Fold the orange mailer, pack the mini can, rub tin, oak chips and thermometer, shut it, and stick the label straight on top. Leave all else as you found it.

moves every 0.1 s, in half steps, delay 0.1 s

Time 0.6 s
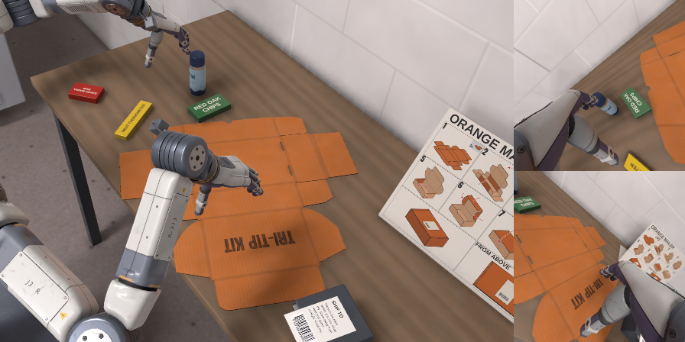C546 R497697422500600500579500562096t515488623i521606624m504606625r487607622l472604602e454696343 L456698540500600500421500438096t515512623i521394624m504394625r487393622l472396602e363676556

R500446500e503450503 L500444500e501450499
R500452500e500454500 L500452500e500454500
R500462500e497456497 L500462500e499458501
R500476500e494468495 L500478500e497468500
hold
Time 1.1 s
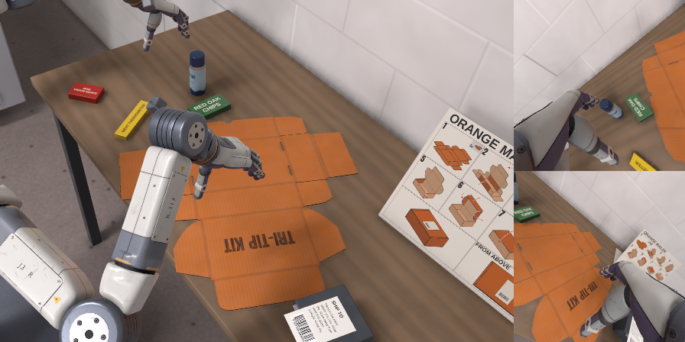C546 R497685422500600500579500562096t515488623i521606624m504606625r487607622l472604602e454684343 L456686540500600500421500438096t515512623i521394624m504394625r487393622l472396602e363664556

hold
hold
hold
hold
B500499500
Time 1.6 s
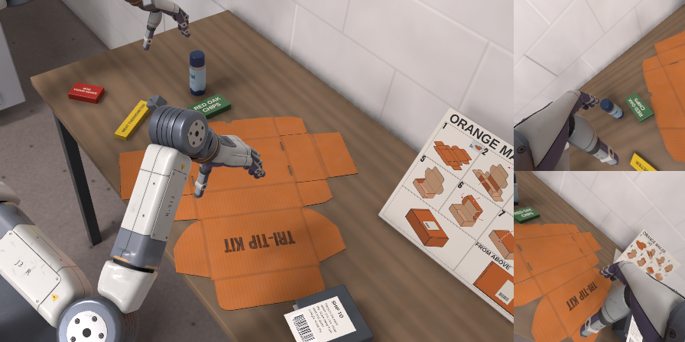C546 R497685422500600500579500562096t515488623i521606624m504606625r487607622l472604602e453682342 L456686540500600500421500438096t515512623i521394624m504394625r487393622l472396602e363663556

B500494503
B500486507
B500475512
B500465516
B499455520
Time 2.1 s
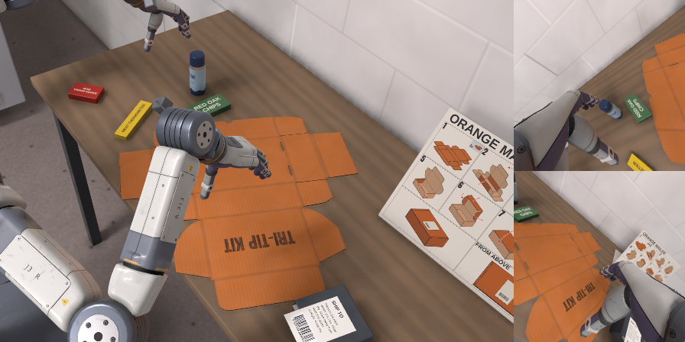C546 R501684421500600500577500563096t515488623i521606624m504606625r487607622l472604602e458682340 L457686538500600500423500436096t515512623i521394624m504394625r487393622l472396602e363662552

B498447524
B497441527
B496436530
B495432532
B493430533
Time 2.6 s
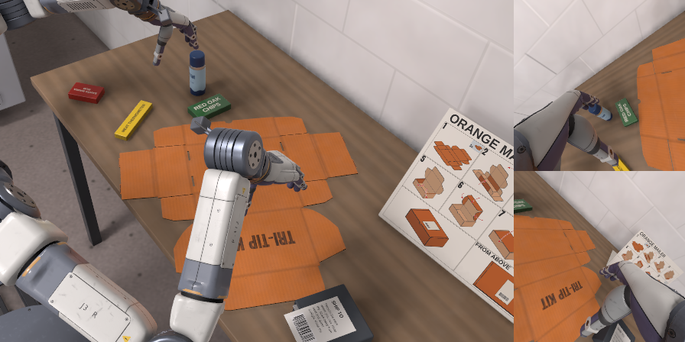C546 R519684412500600500571500571096t515488623i521606624m504606625r487607622l472604602e482682329 L464685524500600500429500429096t515512623i521394624m504394625r487393622l472396602e369663531

B490430533
B489430533
B488432532
B487436530
B487442528
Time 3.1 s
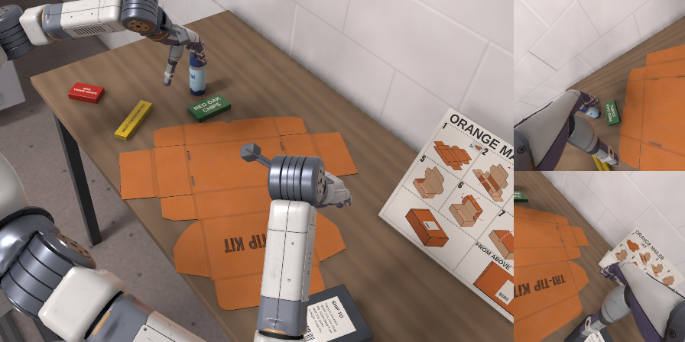C546 R539685401500600500562500578096t515488623i521606624m504606625r487607622l472604602e513682315 L471685506500600500438500422096t515512623i521394624m504394625r487393622l472396602e376662502

B487449525
B488457521
B490466517
B492474513
B495484508
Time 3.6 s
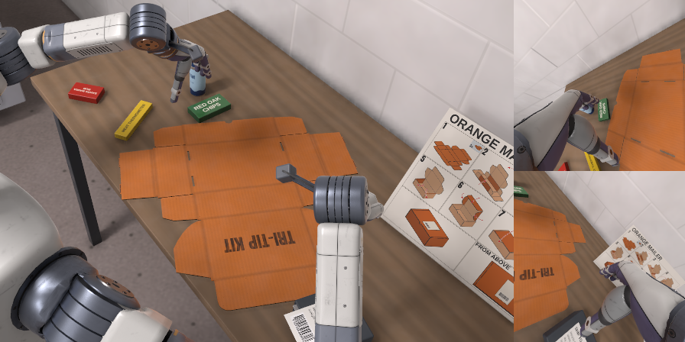C546 R551685394500600500556500583096t515488623i521606624m504606625r487607622l472604602e533682305 L475685493500600500444500417096t515512623i521394624m504394625r487393622l472396602e381662481

B498493503
hold
hold
hold
hold
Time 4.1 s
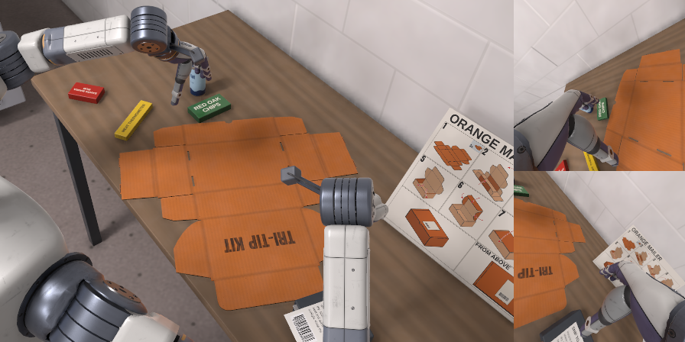C546 R552684393500600500555500584096t515488623i521606624m504606625r487607622l472604602e536682304 L475686492500600500445500416096t515512623i521394624m504394625r487393622l472396602e382662477

hold
R484532515504496498500 L506538503503516497500
R466564531507494495500 L509576508507532493500
R454586542508492497500 L512602511507540490500
R455584543510492495500 L513600512508542488500
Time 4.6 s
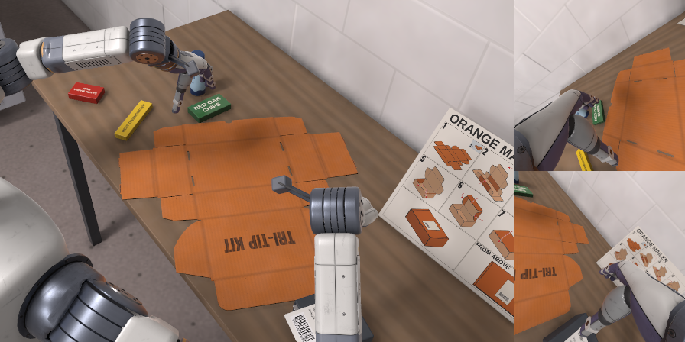C546 R548692397502600503553497585096t515488623i521606624m504606625r487607622l472604602e535685303 L477694493503600502435504424096t515512623i521394624m504394625r487393622l472396602e380667477

R456584541510492495500 L516600509507542490500
R456584539510492495500 L514598508508542488500e466550493
R455584540510492495500 L513600509508542488500
R455584540508492494500 L512600511508540488500
R455584543508492494500 L513602512507542490500
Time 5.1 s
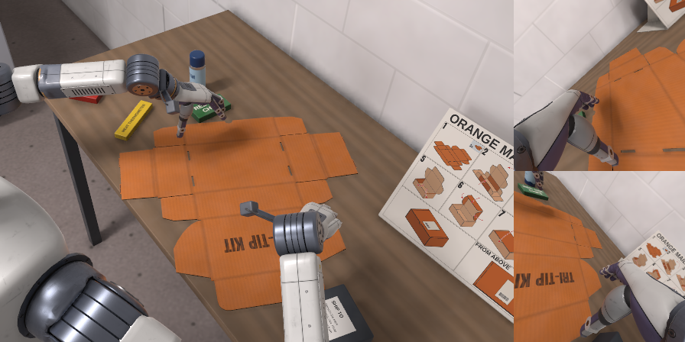C546 R538713407505599511546488588096t515488623i521606624m504606625r487607622l472604602e529699304 L481718495513599506413514452096t515512623i521394624m504394625r487393622l472396602e371681476

R456584541510492495500 L513594512507538490500
R456584541510492495500 L509562508504526493500
R459580536508492497500
R471552525506494497500 L500500500501502499500
R489522509
